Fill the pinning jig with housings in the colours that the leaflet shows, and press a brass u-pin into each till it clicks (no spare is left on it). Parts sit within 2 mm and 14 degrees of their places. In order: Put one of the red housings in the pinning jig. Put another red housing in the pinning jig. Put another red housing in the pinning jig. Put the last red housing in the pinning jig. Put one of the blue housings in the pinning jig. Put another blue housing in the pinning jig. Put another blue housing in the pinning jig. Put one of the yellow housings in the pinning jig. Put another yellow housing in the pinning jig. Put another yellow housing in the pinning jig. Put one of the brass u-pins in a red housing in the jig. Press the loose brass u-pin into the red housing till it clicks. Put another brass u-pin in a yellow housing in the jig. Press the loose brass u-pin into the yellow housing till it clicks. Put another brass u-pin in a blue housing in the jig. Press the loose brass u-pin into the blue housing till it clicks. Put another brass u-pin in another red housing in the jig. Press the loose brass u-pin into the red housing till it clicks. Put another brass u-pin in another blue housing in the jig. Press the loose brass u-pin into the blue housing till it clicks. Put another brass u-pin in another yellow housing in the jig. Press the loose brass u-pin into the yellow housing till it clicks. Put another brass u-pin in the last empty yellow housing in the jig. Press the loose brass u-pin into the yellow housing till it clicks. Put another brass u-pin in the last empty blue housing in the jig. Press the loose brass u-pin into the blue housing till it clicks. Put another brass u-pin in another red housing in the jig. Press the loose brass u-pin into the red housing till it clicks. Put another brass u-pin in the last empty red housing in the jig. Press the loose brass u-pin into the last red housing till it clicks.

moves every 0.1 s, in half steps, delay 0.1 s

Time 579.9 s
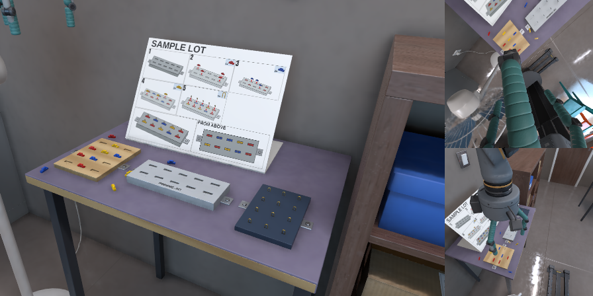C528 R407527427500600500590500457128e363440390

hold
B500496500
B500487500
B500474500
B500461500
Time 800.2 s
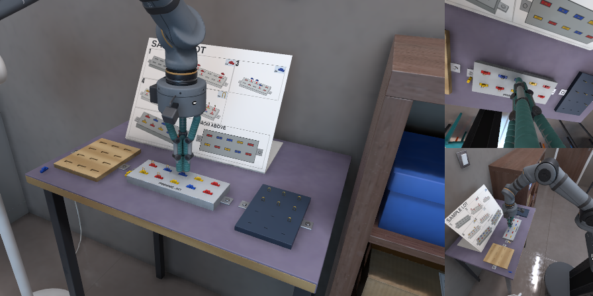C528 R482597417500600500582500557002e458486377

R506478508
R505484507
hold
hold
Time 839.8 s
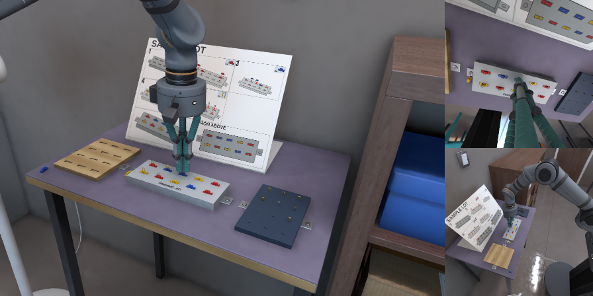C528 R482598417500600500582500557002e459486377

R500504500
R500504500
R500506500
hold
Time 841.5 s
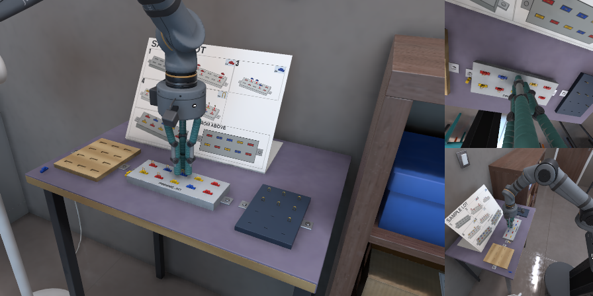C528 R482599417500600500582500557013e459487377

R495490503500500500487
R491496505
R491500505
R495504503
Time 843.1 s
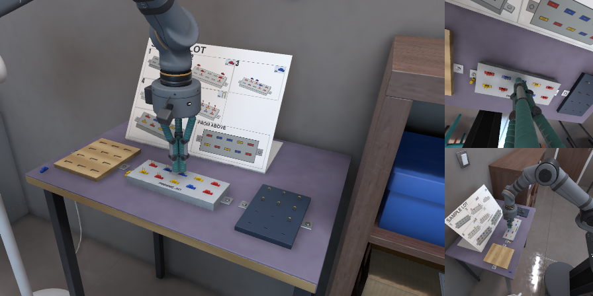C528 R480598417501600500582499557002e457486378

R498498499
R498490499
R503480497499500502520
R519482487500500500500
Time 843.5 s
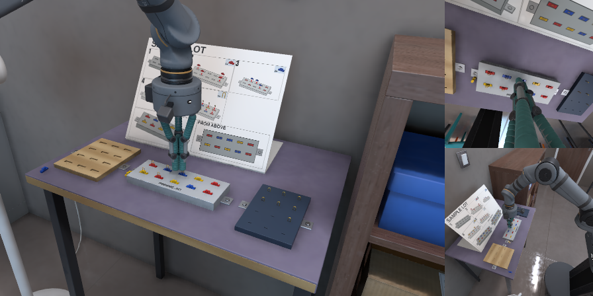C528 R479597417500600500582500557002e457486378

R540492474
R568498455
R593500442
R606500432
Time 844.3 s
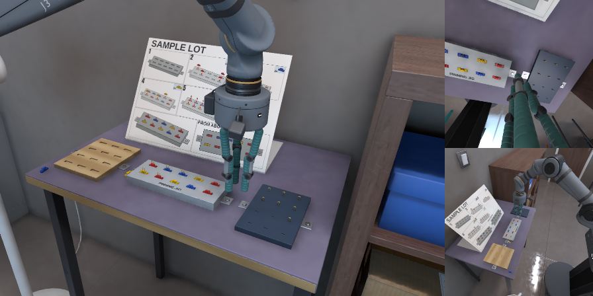C528 R515595395500600500582500557022e477487362

R597500437
R580500447
R560502462
R536506478
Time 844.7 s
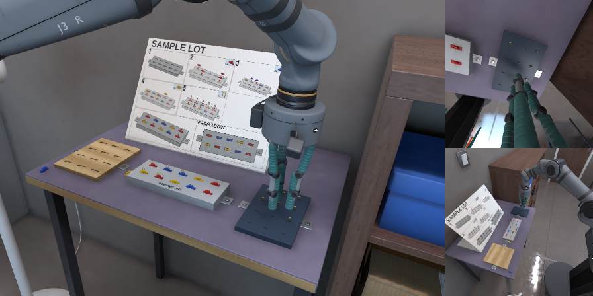C528 R534595382499600500582500557022e490494352

R519508490
R507512498
R503512500
R500508500
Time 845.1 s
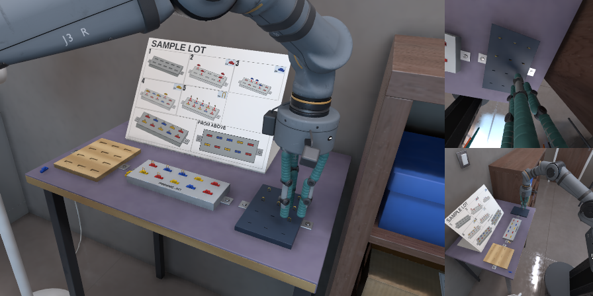C528 R538597380500600500582500557022e493498350

hold
hold
hold
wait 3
R500508503500500500490
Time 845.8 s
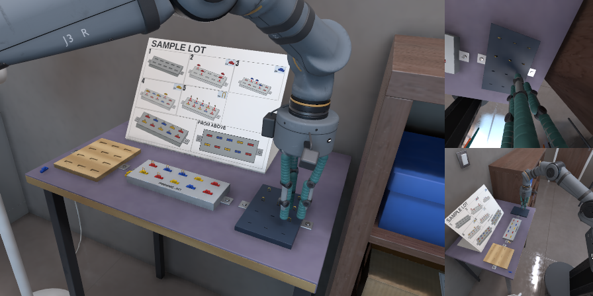C528 R538598380500600500582500557022e493499350

R501516506
R501518506
R502514504
R500510503
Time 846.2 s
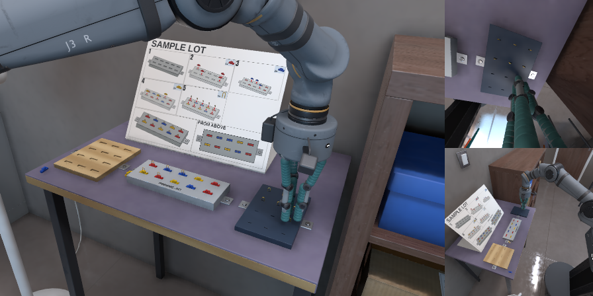C528 R538601381500600500582500557012e493501351

R500508500
R500506500
R500504500
R500504500
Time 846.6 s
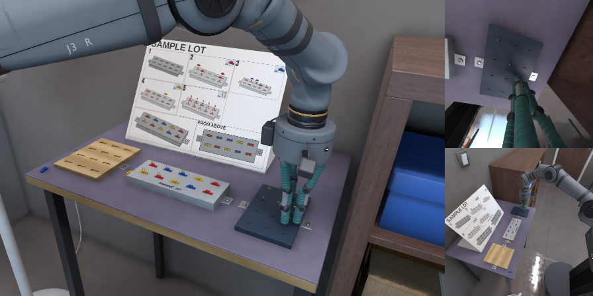C528 R538602381500600500582500557012e493502351

R500504500
hold
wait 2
R500500500500500500488
hold
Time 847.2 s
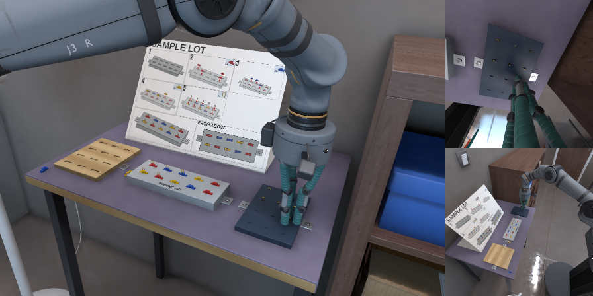C528 R538603381500600500582500557012e494503351

hold
hold
hold
hold
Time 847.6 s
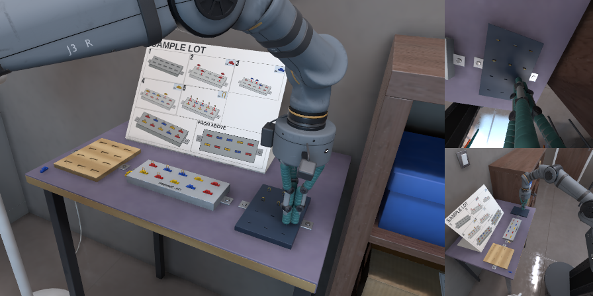C528 R538603381500600500582500557003e494503351

hold
hold
hold
hold
R500490500
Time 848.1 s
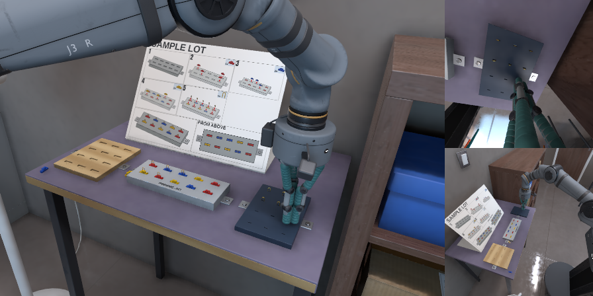C528 R538603381500600500582500557002e494503351

R500478500
R500468500
R497462500
R484466507
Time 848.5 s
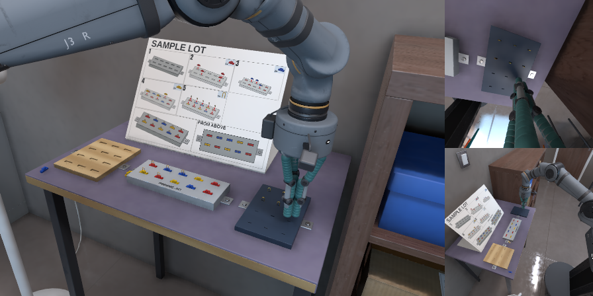C528 R538596381500600500582499557002e492498351

R465478517
R435490534
R408498548
R391500555
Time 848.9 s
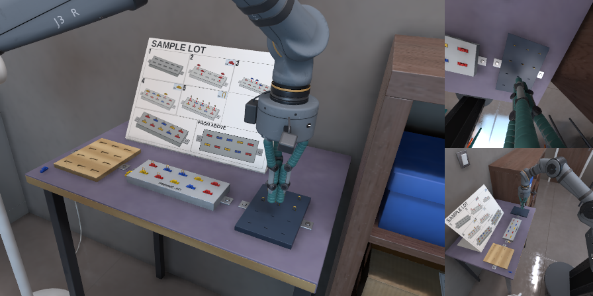C528 R527593386500600501582499557002e488492353

R386498556
R383498556
R383500556
R390500554
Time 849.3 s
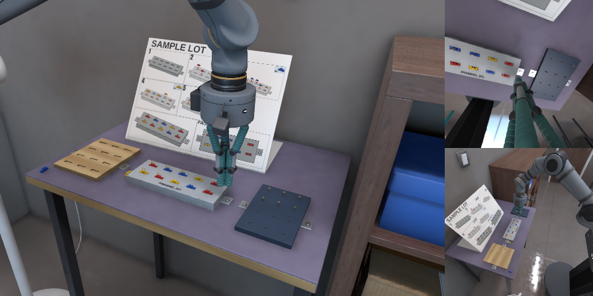C528 R502593399501600500582499557002e473483363

R401500550
R421500538
R442500529
R465500517
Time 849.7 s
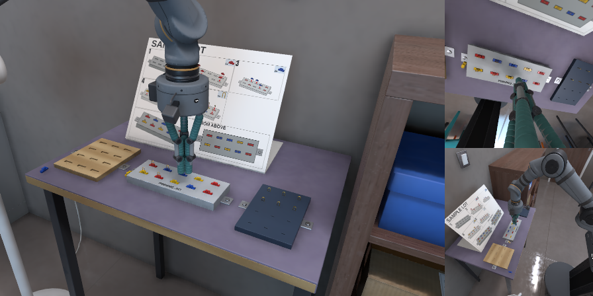C528 R482593408501600500582499557002e460479371

R484502507e485500511
hold
hold
hold
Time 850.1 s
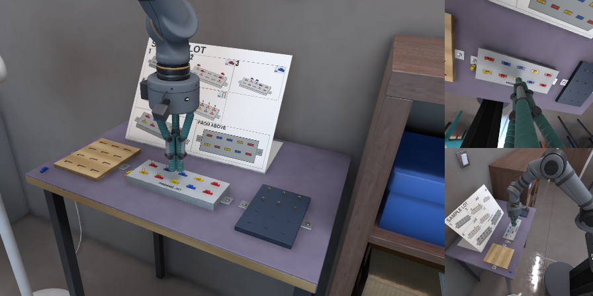C528 R479593410500600500582500557002e456479373

hold
hold
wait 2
R497506497
R495512493
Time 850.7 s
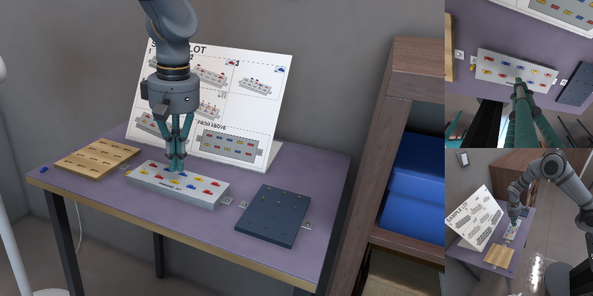C528 R479594410500600500582500557002e456479373

R495514493
R497514495
R498512499
R500508500
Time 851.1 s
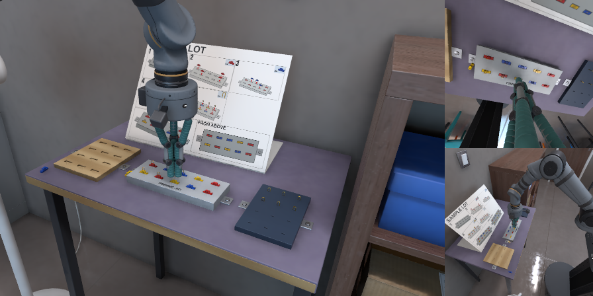C528 R478597408500600500582500557002e456480374

R500506500
R500506500
R500506500
R500504500
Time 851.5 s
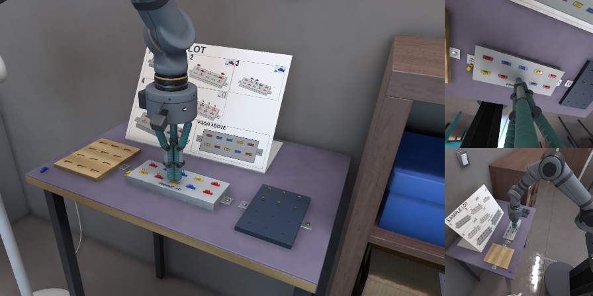C528 R478598408500600500582500557002e457481374

R500504500
R500504500
hold
hold
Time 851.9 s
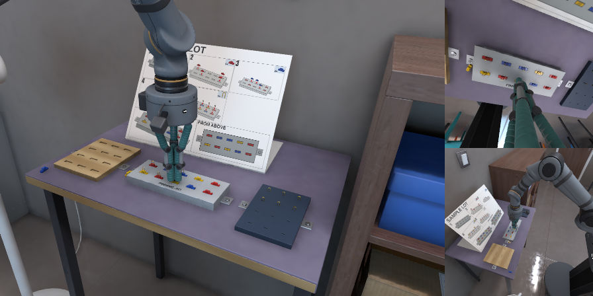C528 R478599408500600500582500557002e457481375

hold
hold
R500500500500500500510
R500500500500500500507
hold
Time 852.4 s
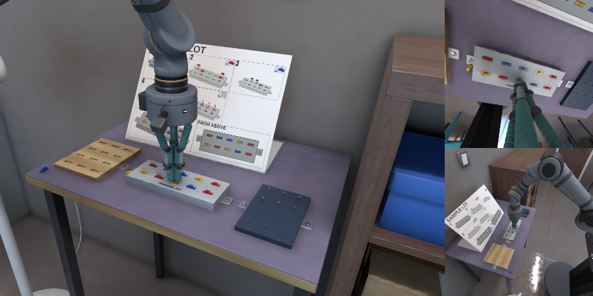C528 R478599409500600500582500557004e457481375

hold
hold
hold
R500494500
R500486500
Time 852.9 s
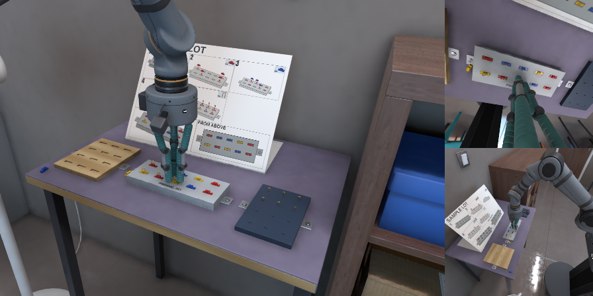C528 R478599409500600500582500557013e457481375

R497486500
R494490501500500500487
R492496504
R491502505
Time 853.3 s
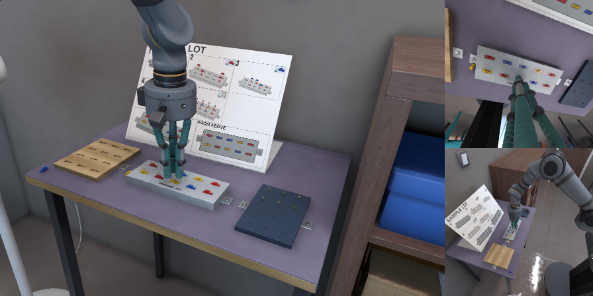C528 R477596409500600500582500557011e456479374

R493506502
R497508500
R500508500
R500510500
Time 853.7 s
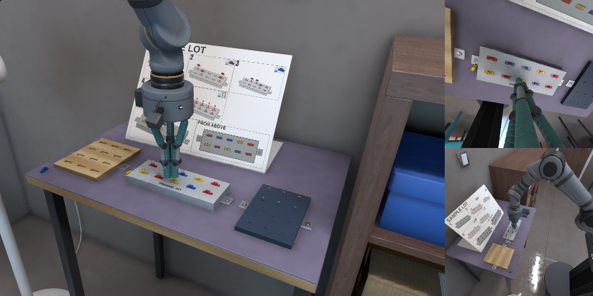C528 R476598409500600500582500557002e455480375

R497512500
R496514499
R497518497
R497520497
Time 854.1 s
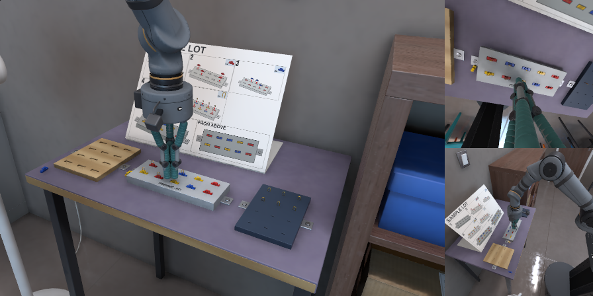C528 R476598409501600501582499557002e455480375

hold
hold
hold
hold
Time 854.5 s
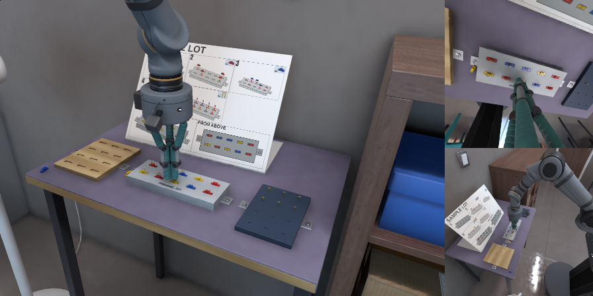C528 R476598409501600501582498557002e455481375

hold
R497508497
R497500497
R498490499
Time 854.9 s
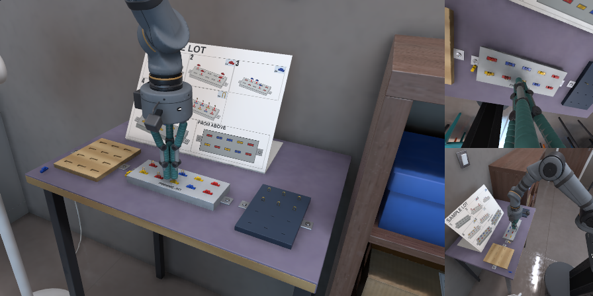C528 R476598409501600500582499557002e455480375

R504480498499500502520
R521482494
R541492488
R573498481
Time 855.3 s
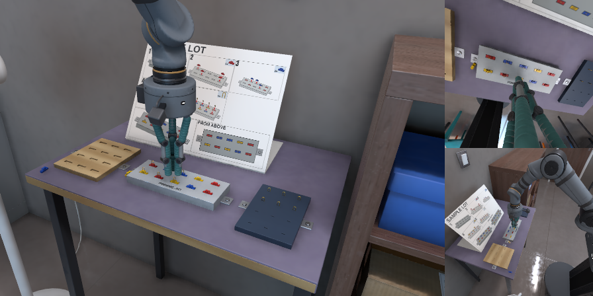C528 R478595408500600500582500557013e456479374

R601500475
R619500469
R622500466
R618500468
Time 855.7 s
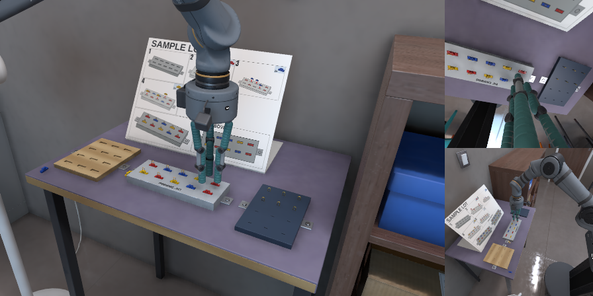C528 R501595403499600499582501557022e468484368

R608502473
R589502478
R565502484
R540504492
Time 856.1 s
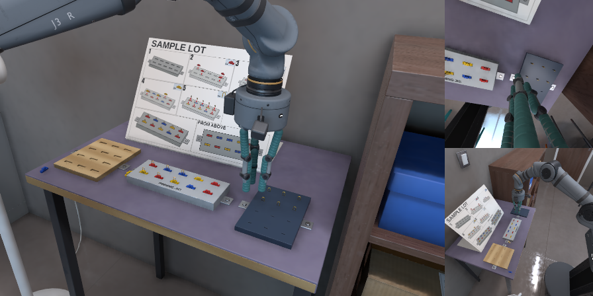C528 R522595397499600499582501557022e482495362

R521508497
R510510501
R503512500
R502508501
